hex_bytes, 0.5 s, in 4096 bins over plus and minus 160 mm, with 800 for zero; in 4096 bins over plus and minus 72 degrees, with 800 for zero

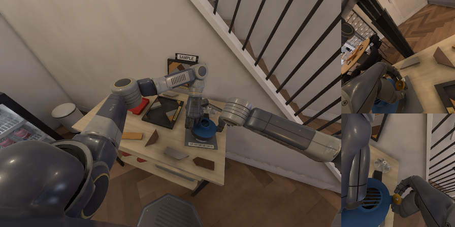R 242 445 329, 0 100 0, 59 0 81, 26, tips 15 26 124, 24 68 125, 7 67 125, -10 40 66, -22 39 60. L 88 444 350, 0 100 0, 11 0 99, 26, tips 15 -26 125, 24 -68 125, 6 -67 125, -10 -40 66, -21 -39 59. Base. Head 20 47. Camera 557, 0 73 68, 100 0 0

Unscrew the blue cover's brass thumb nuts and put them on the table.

7F87FB80880280152FECA7FF8757E87F67C17F87F97CD7ED8007FF7D880D8007EE7FD7FF8077F6804523E8A8017B97E97F68287F78018367ED8008008008068017F1800800800800800
